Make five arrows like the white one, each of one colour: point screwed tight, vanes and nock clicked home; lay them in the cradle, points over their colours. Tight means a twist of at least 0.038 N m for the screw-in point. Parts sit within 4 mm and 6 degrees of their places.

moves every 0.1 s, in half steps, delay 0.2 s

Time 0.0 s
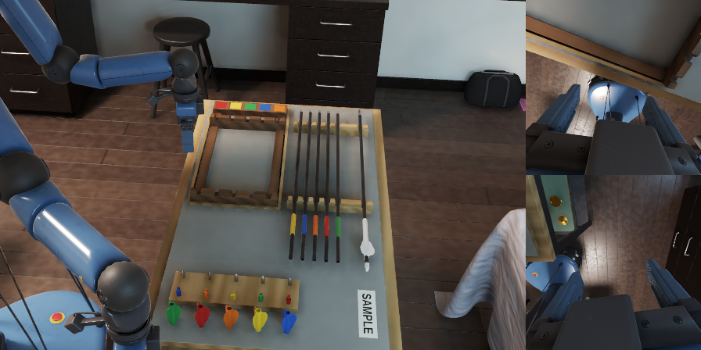C537 R451756436500600500509500400094e398693496 L455776646500600500510500400094e375724655

hold
B501499499
B505498497
B510496495
B515495493
B519493491
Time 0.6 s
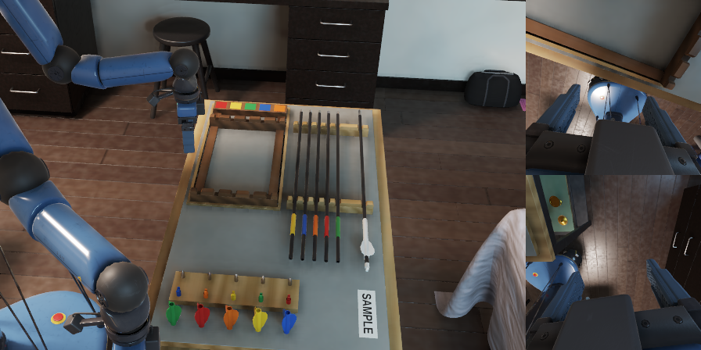C537 R451756435500600500509500400094e398693495 L456776645500600500509500400094e376724654

B523491488
B526489486
B529488485
R500500498 B531488484
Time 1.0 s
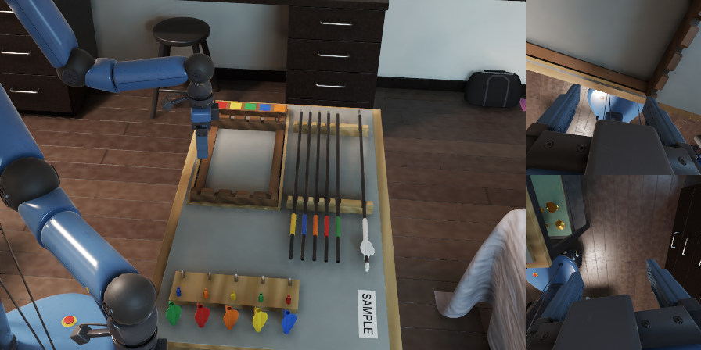C537 R456756429500600500505500400094e403693491 L467776638500600500506500400094e386724650

B532487483
B533487483
B533487483
B532487483
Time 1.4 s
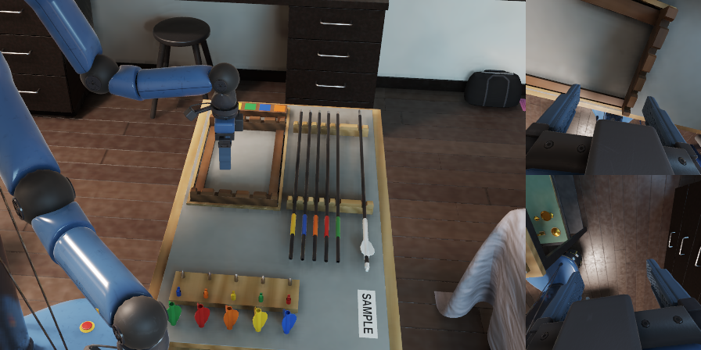C537 R461756417500600500500500400094e412693482 L483776626500600500501500400094e402724643

B531487484
B529488485
B526490486
B523491488
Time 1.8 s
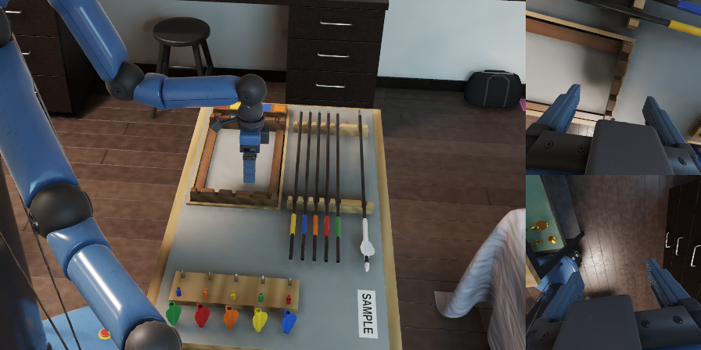C537 R466756406500600500495500400094e420693473 L499776613500600500496500400094e419724634

B519493490
B515494492
B511496495
B506498497
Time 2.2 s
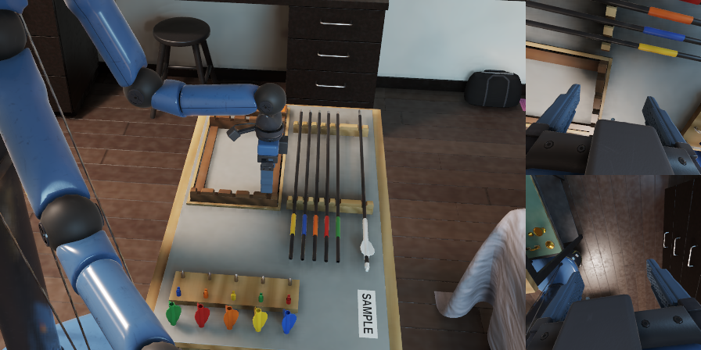C537 R469756399500600500492500400094e426693466 L508776605500600500492500400094e431724627

hold
hold
hold
hold
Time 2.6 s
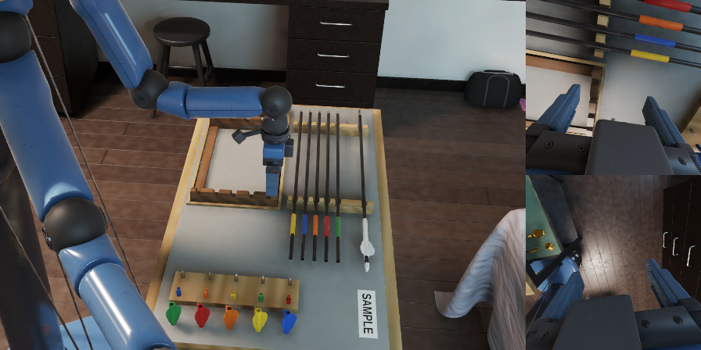C537 R470756396500600500491500400094e428693464 L511776602500600500491500400094e435724625

hold
hold
R501502512500500500460 L502500504500496500460
R500504530500500500460 L503500508500490500460
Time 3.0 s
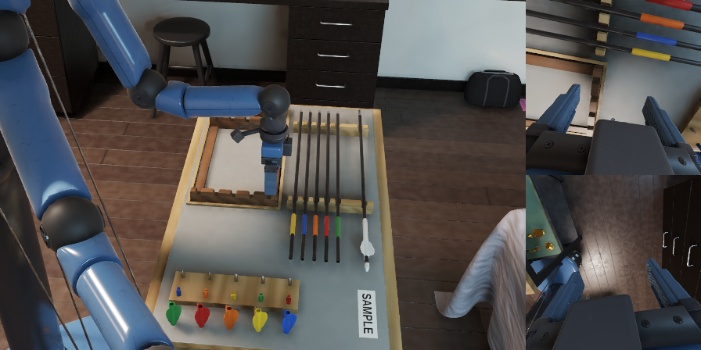C537 R469756397500600500491500400094e427693464 L511776602500600500491500400094e434724625

R500506554500500500460 L506500515498482498460
R501508576 L511500523498474498460
R503514596500500500460 L513502527498468498460
R504516606500500500462 L516502530498464498462
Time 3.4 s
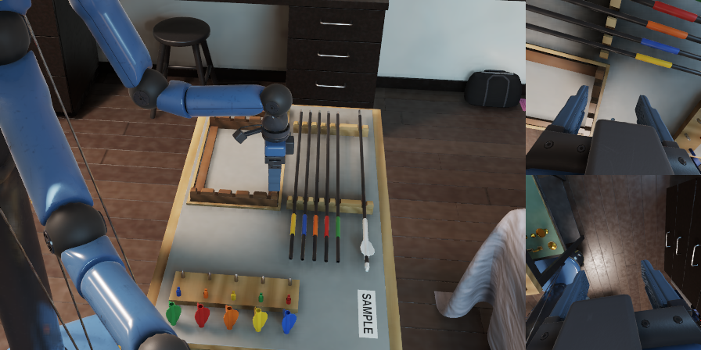C537 R470757405500600500491500400071e426700470 L512776604501600499502499400064e435724626

R505518608 L516502530498462498500
R503518608 L515500528500462498500
R503518608 L513500529500462498500
R503516608 L514502531498462498500
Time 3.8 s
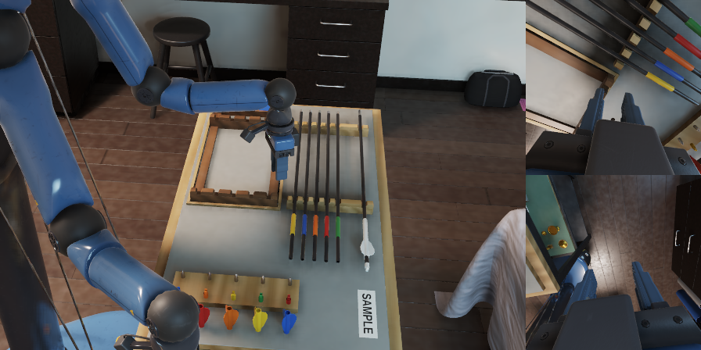C537 R471761428500600499491499400054e421715487 L516777611502600498529498404021e436723628

R503516608 L514502531498462498500
R505516608 L516500530498464498500
R505516608 L516500530498464498500
R505518608 L516502530498462498500
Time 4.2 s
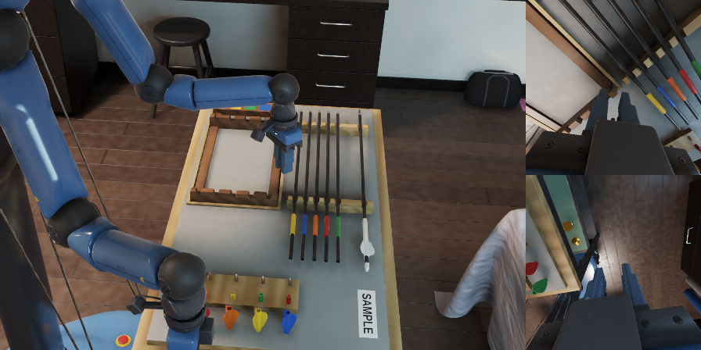C537 R472764449500600499491499400026e415724503 L519777617504600498553496415019e438723630

R503518608 L516502530500462498500
R503516608 L515500528500464498500
R502516606 L513500529498464498500
R504516606 L514502531498462498500
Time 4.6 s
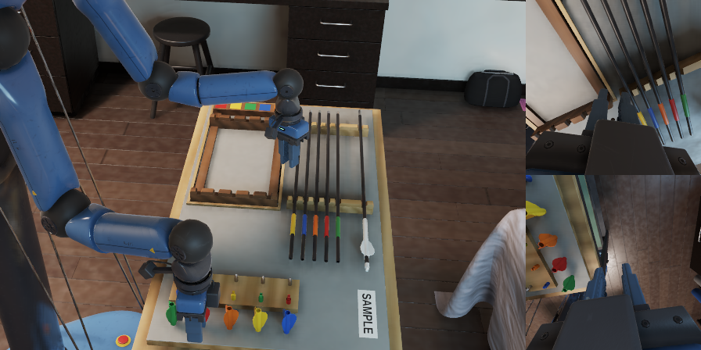C537 R473768476500600499491499400026e408729516 L523778624506600498577494436019e440722632

R505516608 L516502530498462498500
R505516608 L516502530498462496500
R505518608 L516500530500464496500
R505516608 L513500529500464498500
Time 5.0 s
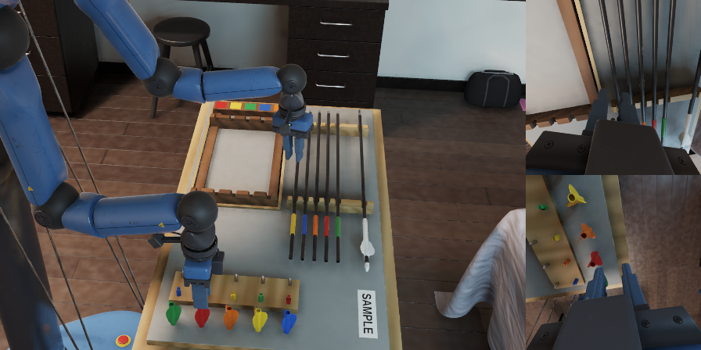C537 R474772500500600499491499400026e401731524 L526778631508600498592492461019e442721634

R504516606 L513500525498470498500
R504516604 L510502521498476498500
R503514598 L508500513500484500500
R504512584 L503500506500492500500
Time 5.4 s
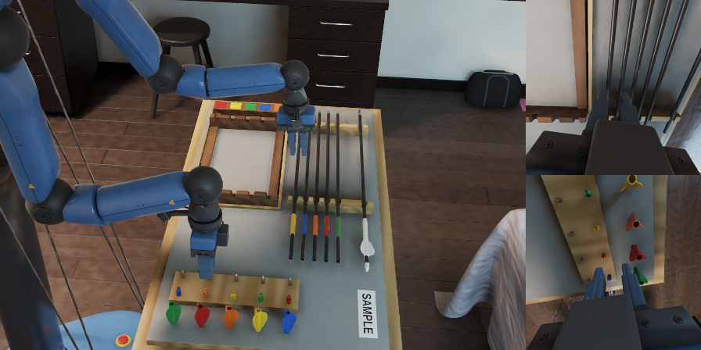C537 R475775524500600499491499400026e397732528 L529779637510600499598490485019e443720636

R503510562
R502506538
R502502516
R500500504
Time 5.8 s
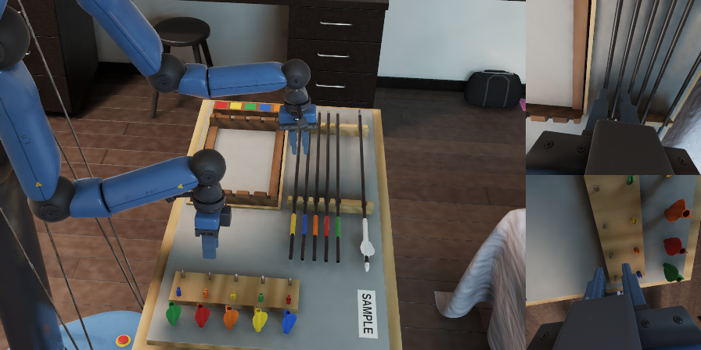C537 R476778541500600499491499400026e398732530 L530779638510600499599490491019e444720637

hold
hold
R500504500 L500504500
R500518500e502518500 L500518500e500518500
R500534500e502536500 L500532500e500536500
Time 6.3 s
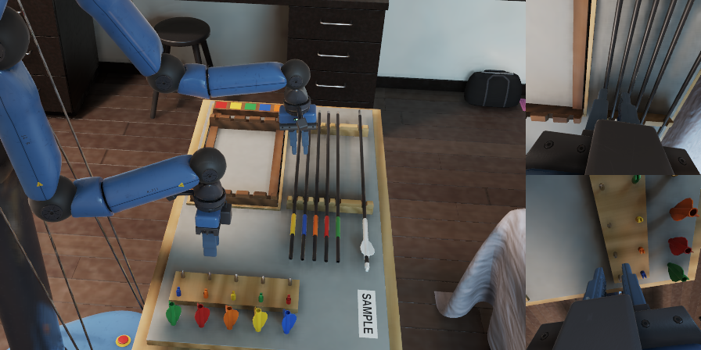C537 R476778542500600500491500400026e398732530 L530779638510599499599490491019e444720637

R500544500e502544500 L500544500e500544500
R502544500e502542500 L500544500e500542500
R500540500e502540500 L500540500e500540500
R500526500e502534500 L500526500e500534500
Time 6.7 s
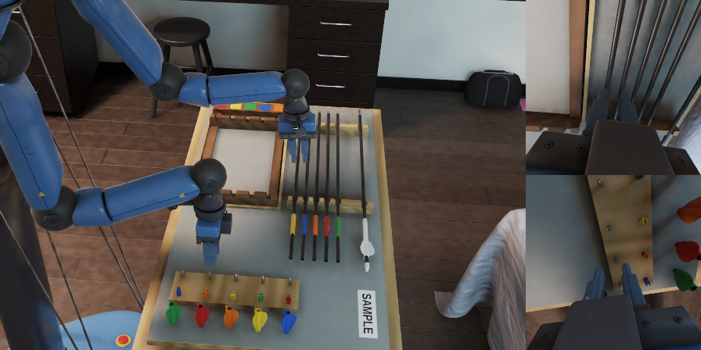C537 R476785542500600500491500400026e398738530 L530786638510600499599490491019e444726637

hold
hold
hold
hold
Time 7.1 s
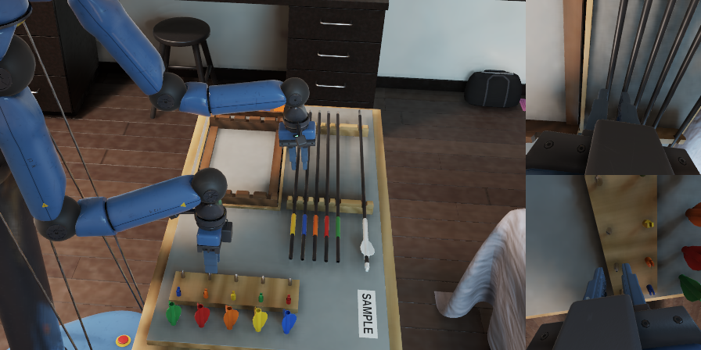C537 R476791542500600500491500400026e398745530 L530791638510599499599490491019e444733637

hold
R496502498 L496506498
R492506497502498502500 L492510497
R489514495 L492516497
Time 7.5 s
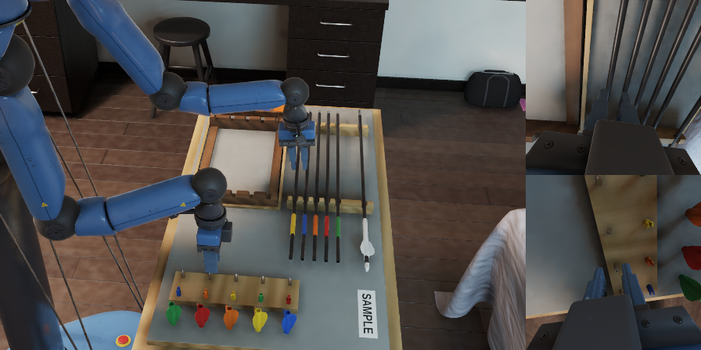C537 R476791542500600500491500400026e398745530 L530791638510599499599490491019e444732637

R491520495 L494522499
R496526498 L498528498
R498530500 L502528500
R500526500 L502522500
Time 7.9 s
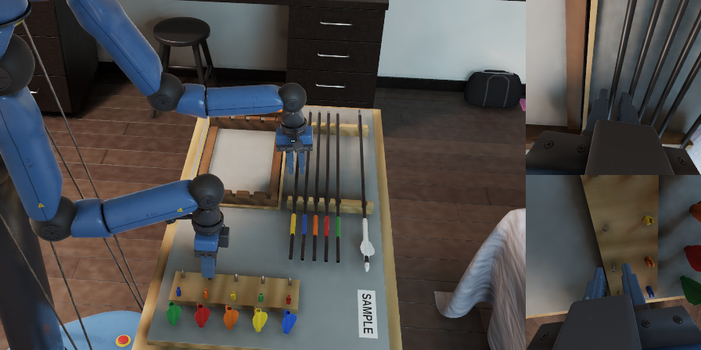C537 R474794541499600501492501400026e396745530 L528796638510600499599490491019e443733637

R500518500 L502514500
R500510500 L500506500
hold
hold
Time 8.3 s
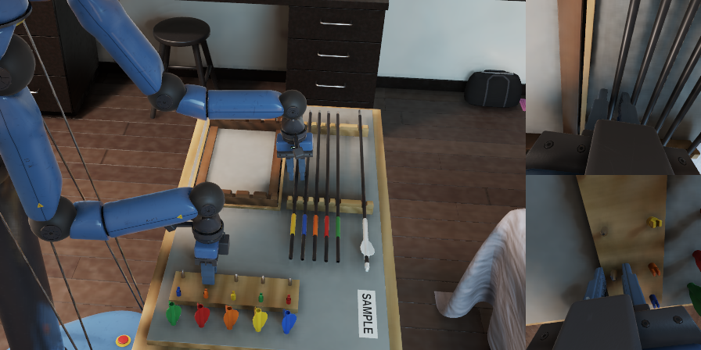C537 R474799541499600501492501400026e396745530 L529800637510600499599490491019e444733637

R500498500500500500474 L500500500500498500481
R500500500
hold
hold
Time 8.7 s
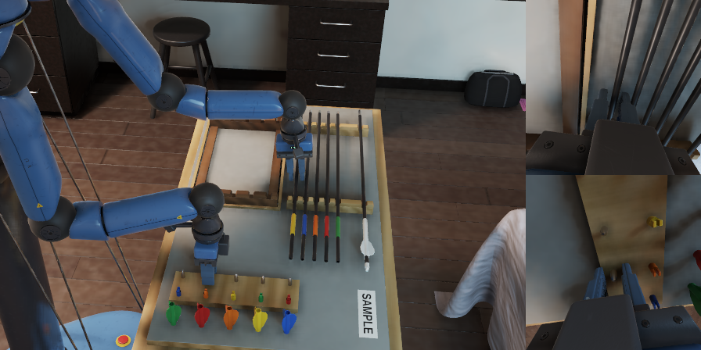C537 R474800541499600501492501400026e396745530 L529800637510600499599490492019e444733637

hold
hold
hold
hold
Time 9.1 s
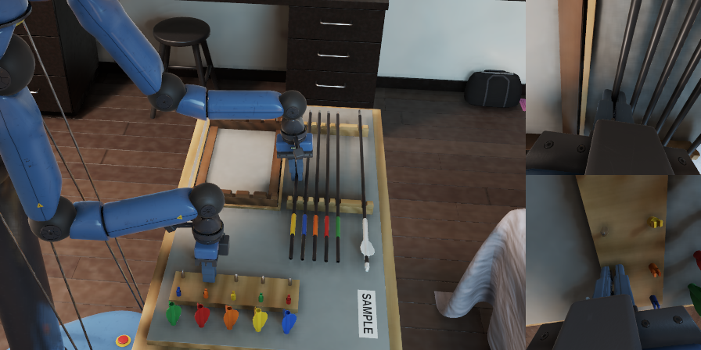C537 R474800541499600501492501400008e396745530 L529801637510600499599490492008e444733637

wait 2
R500492500 L500492500
R500486500 L500482502
R502476502502500500500 L499468510
R504468504508500499500 L496456519500502500500
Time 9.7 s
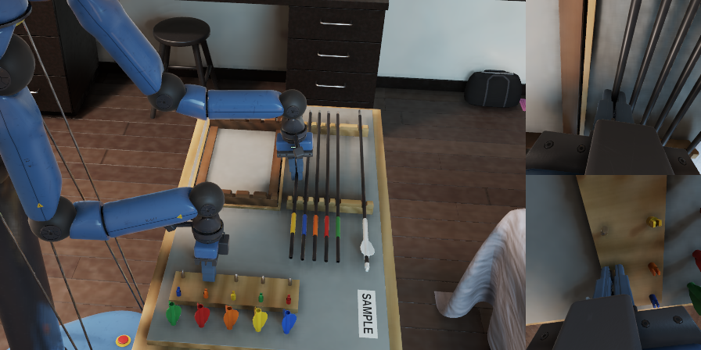C537 R474799541499600501492501400008e396745530 L529800637510600499599490492008e444733637

R513470507518500498500 L487442526500506498500
R520474512526500497500 L473430531502508498500
R524478515532500498500 L459420527502512498500
R526480515538500498500 L450414522502516496500
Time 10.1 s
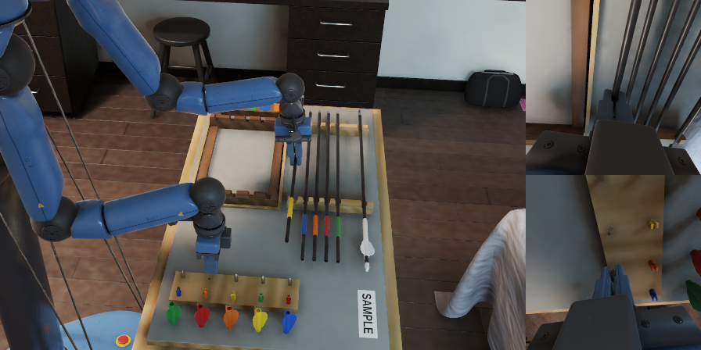C537 R477793542501599510492510401008e397745529 L527788642511599499599489489008e442734638

R528478515538500498500 L453424516504520496500
R528478515538502498500 L463442510504522498500
R528478515538500498500 L479466507504528500500
R528476515538500498500 L492486503506538501500
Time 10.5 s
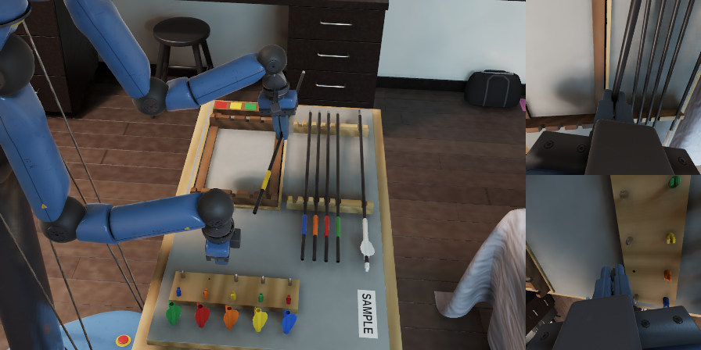C537 R482788546502593537492537407008e401744528 L517771647515599499596485476008e434738639

R528476515538500498500 L498496502508550501500
R528476515538500496500 L500500500508562499500
R528476515538502496500 L500500500510572499500
R526474513538502498500 L500500500512580499500
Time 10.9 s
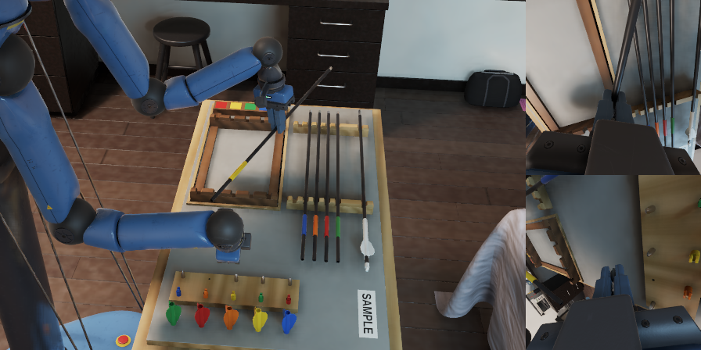C537 R489783549504578563493563422008e407743526 L516768647515599499583487445008e433738640

R526474513538500498500 L500498500512582499500
R528474513538500498500 L500498500512582501500
R527474511538500498500 L500500500512582501500
R527474511538500498500 L500500498512582499500
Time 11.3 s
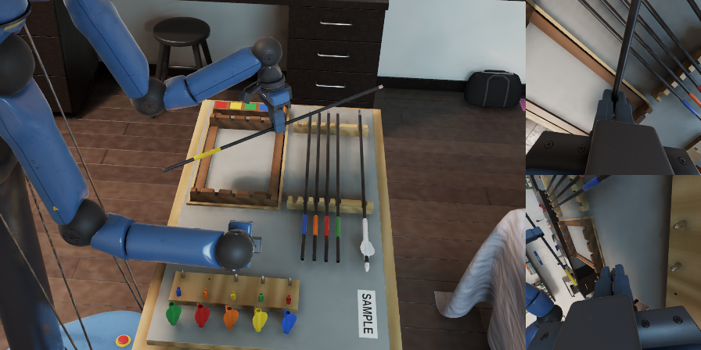C537 R495777552506556582495583444008e412742523 L516768647515599499536493407008e433738640

R527472511538500496500 L500500500512582499500
R527472509538502496500 L498500500514582498500
R525472507536502498500 L498498500514582498500
R525472507536500498500 L500498500512582499500
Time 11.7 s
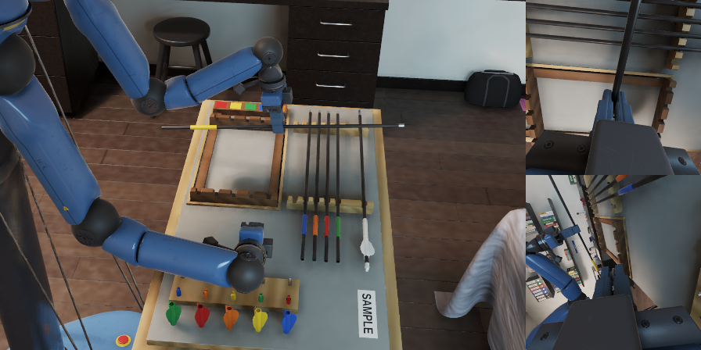C537 R501771554508530595498596470008e420739520 L516768647515599499474502403008e433738640

R523476507532500498500 L500500500512582501500
R519482508524500499500 L500500500512582501500
R511490507514500498500 L500500500512580499500
R502494504506500499500 L500500500512576499500
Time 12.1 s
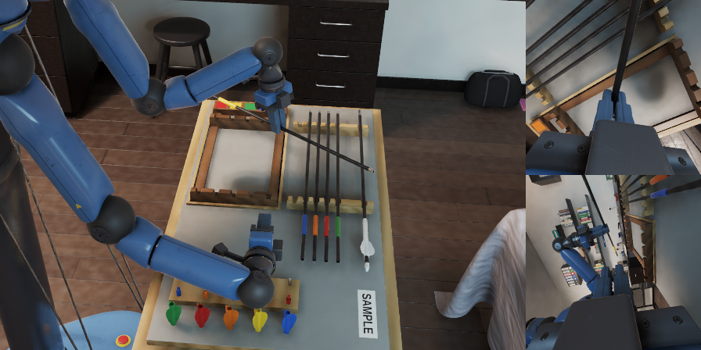C537 R506766556508504600499600496008e429735517 L516768647514599499422511438008e433738640

R498498504 L498498500510568499500
R498500504 L498498500508558499500
R498500504 L498498500506542499500
R500498504 L500500500504528500500
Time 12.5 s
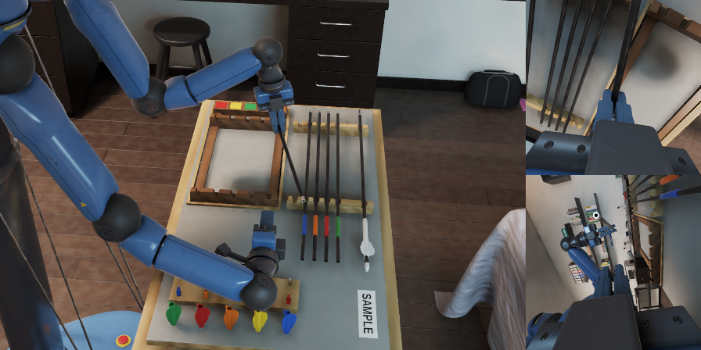C537 R507765557508500600499600501008e432733517 L516768647515599499402515489008e433738640

R500500504 L500500500502514500500
R500500504
R498500504
R498498504 L500498500500500500500
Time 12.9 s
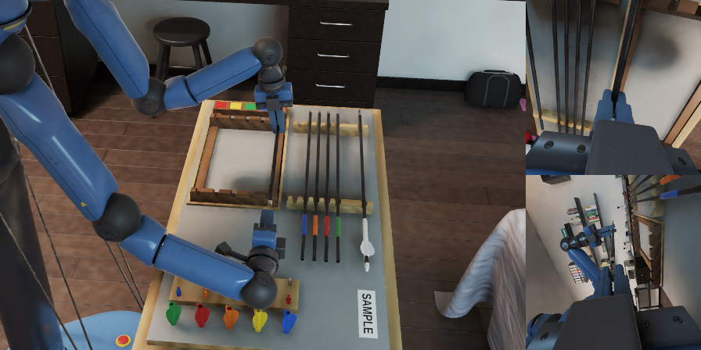C537 R508765558508500600499600500008e431733517 L516768647515599499401515508008e433738640

R498500504
R500500504
hold
R500498502
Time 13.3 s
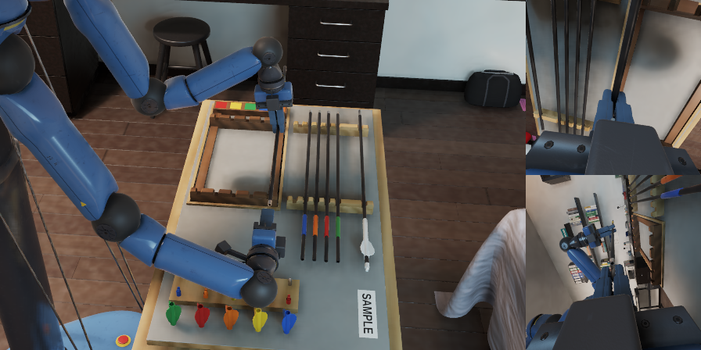C537 R507765559508500600499600500008e431734518 L516768647515599499401515508008e433738640

L498500500
hold
R498500500
hold
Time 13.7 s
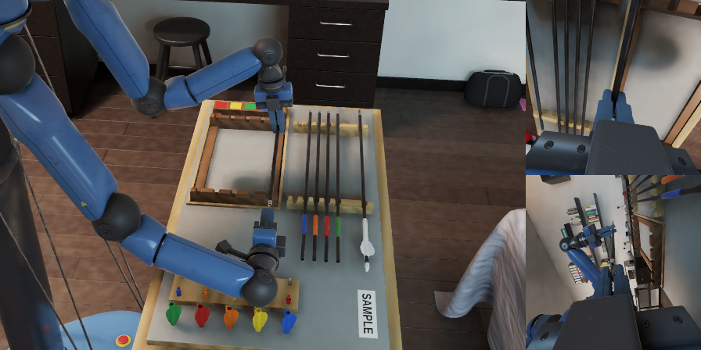C537 R508765559508500600499600500008e431734518 L516768647515599499401515508008e433738640

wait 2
R500498502499500494500
R502498504499500488500
R503498508498500482500
R501498510498498480500
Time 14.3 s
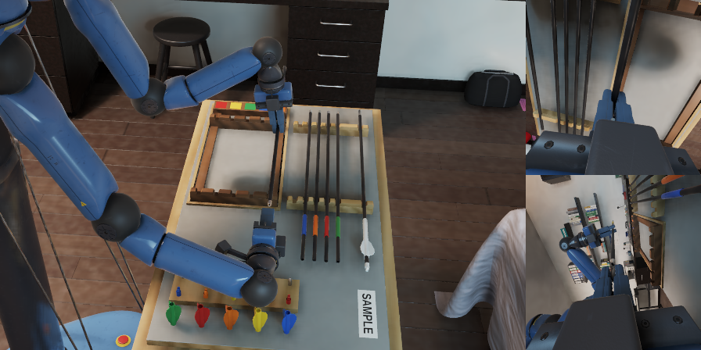C537 R508765559508500600501600500008e431734518 L516768647515599499401515508008e433738640

R501498508498498482500
R501498506500500482500
R501500506499500478500
R499500508499500472500
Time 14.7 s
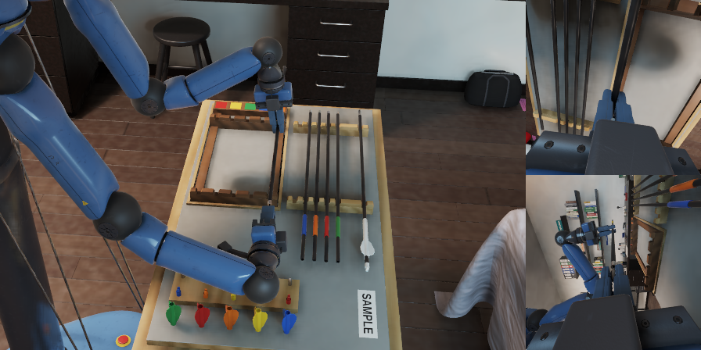C537 R508765561507500600515599498008e432733519 L516768647515599499401515508008e433738640

R501498508498500466500
R501500510498500464500
R501500510498500468500
R499498508497502474500
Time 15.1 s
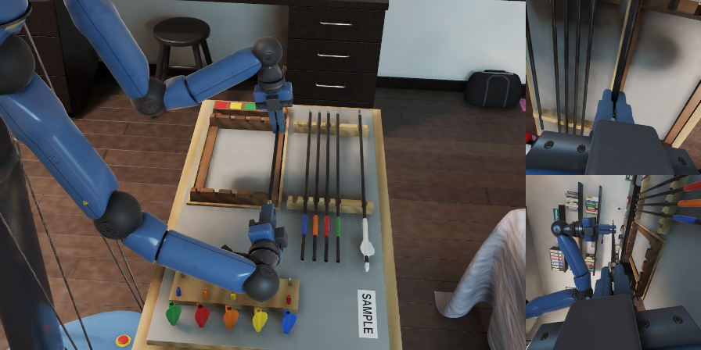C537 R508765562507500600535593497008e432734519 L516768647515599499401515508008e433738640

R499498506498502482500
R499500506
hold
R500498504501500508500
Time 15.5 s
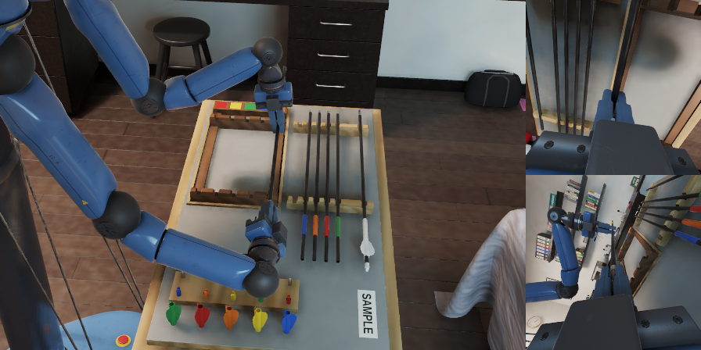C537 R508765564508500600553584495008e431734520 L516768647515599499401515508008e433738640

R500498504503500546500
R500500504506500588500
R500500502508500606500
R500498500509500610500 L500500496500502500500
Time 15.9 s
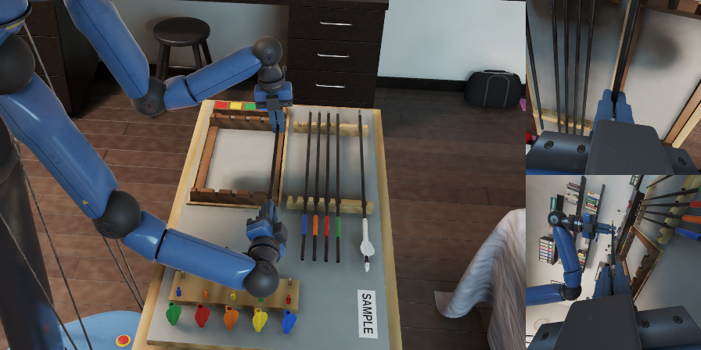C537 R509765564508500600541591496008e431734520 L516768648515599499401515508008e433738640

R498498498507500610500
R498498498507500610500
R500500496509500610500
R500500496509500610500
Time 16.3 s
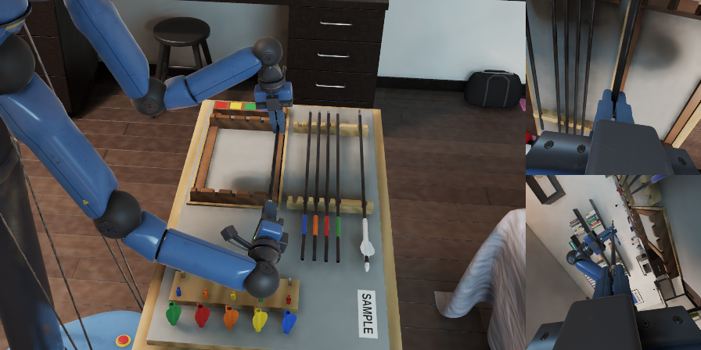C537 R508765564508500600462593503008e431734520 L516768647515599499401515508008e433738640

R500498498507500610500
R500498498507500608500
R500500498509500608500
R500500498509500608500
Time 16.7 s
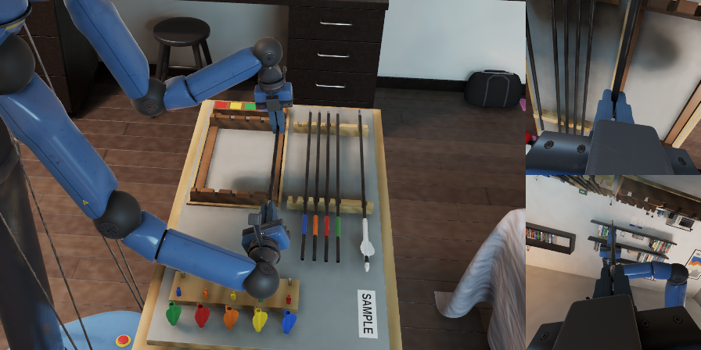C537 R508765564508500600406533507008e431734520 L516768647515599499401515508008e433738640

R500498498507500608500
R500498498507500610500
R500500498507500610500
R500500498507500608500
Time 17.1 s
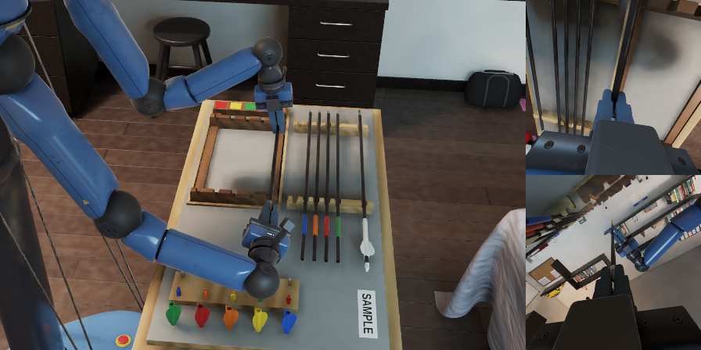C537 R509765564508500600412453507008e432734520 L516768647515599499401515508008e433738640

R500498498507500608500
R498498498508500602500
R498500498505500564500
hold
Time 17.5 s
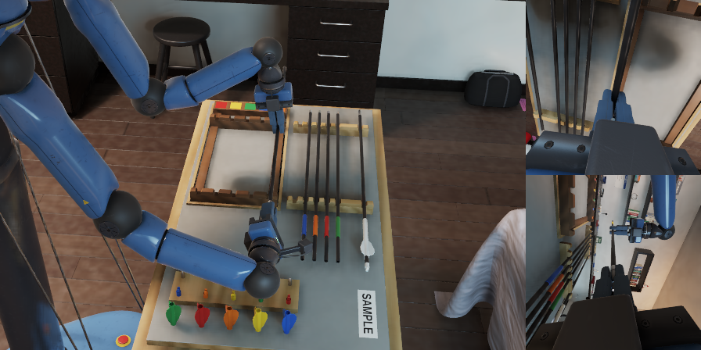C537 R509765564508500600476403502008e432734520 L516768647515599499401515508008e433738640

R500498498500500502500
hold
hold
R500500498500500500511
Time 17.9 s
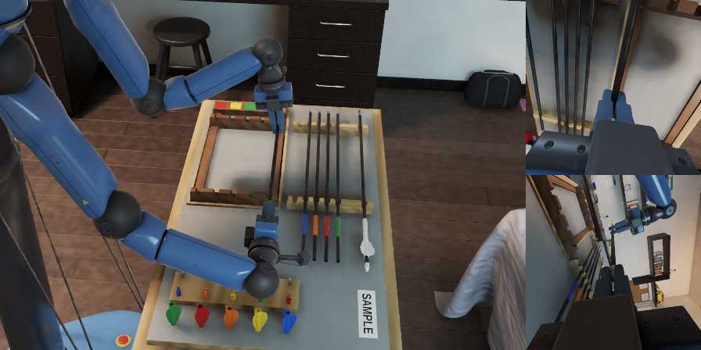C537 R508765564508500600504400500008e431734520 L516768647515599499401515508008e433738640

hold
hold
hold
R500498500499500492500
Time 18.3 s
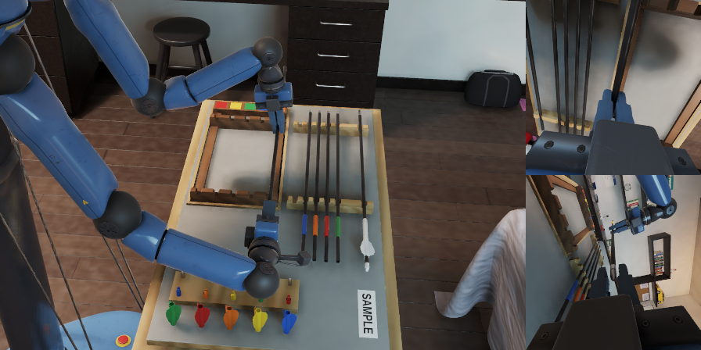C537 R508765564508500600504400500019e431734520 L516768647515599499401515508008e433738640

R498498500496500452500
R498500500496500412500
R500500500494500396500
R500498500493500392500
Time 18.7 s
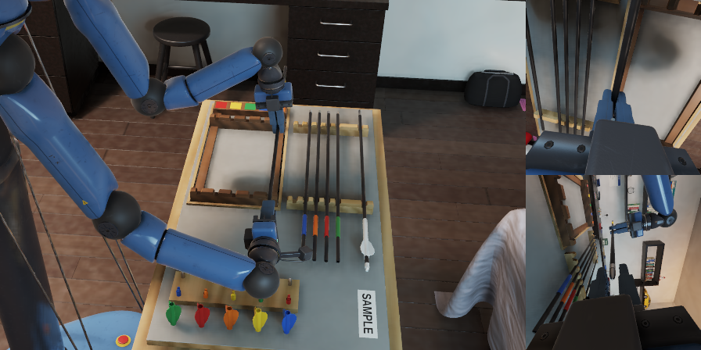C537 R508765564508500600479402502019e431734520 L516768647515599499401515509008e433738640

R500500500493500392500
R500500500491500392500
R500498500491500390500
R498500502493500390500
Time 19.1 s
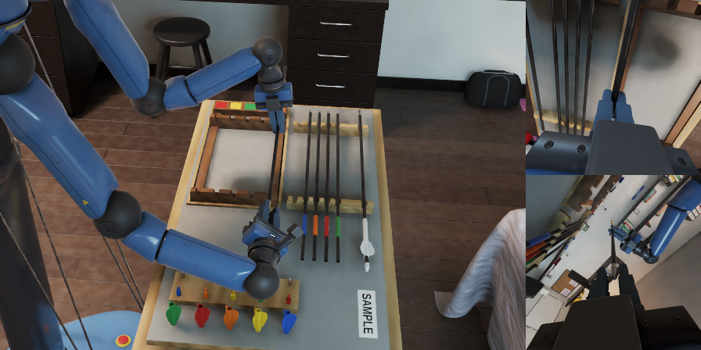C537 R509765564508500600415448507019e432734520 L516768647515599499401515509008e433738640

R498500502493500392500
R500500500493500392500
R500500500493500392500
R500498500491500392500
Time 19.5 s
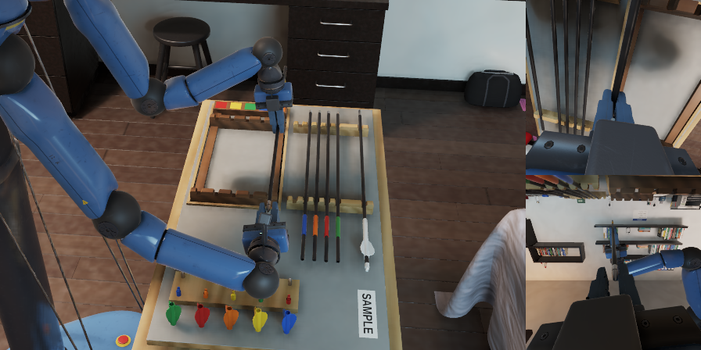C537 R508765564508500600402519508019e431734520 L516768647515599499401515509008e433738640

R498498500491500392500
R498500500493500392500
R500500500493500392500
R500498500491500390500
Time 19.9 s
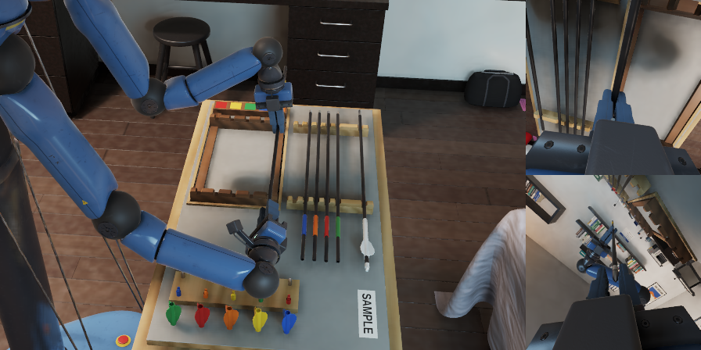C537 R508765564508500600457590503019e431734520 L516768647515599499401515509008e433738640

R500498500491500390500
R500500500493498392500
R500500500493498392500
R500500502493500392500
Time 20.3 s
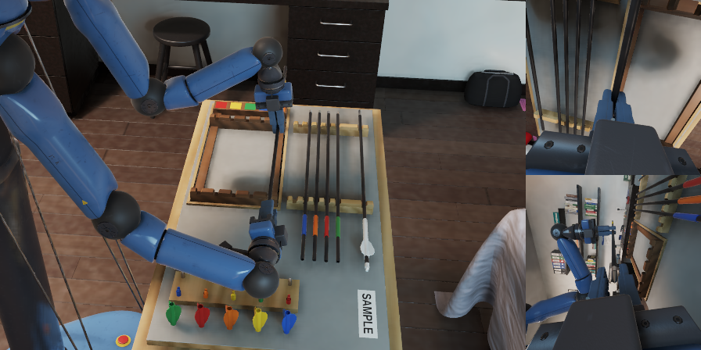C537 R508765564508500600538593497019e431734520 L516768647515599499401515509008e433738640

R498500502493502392500
R498500500491500392500
R500498500491500392500
R500498500493500392500
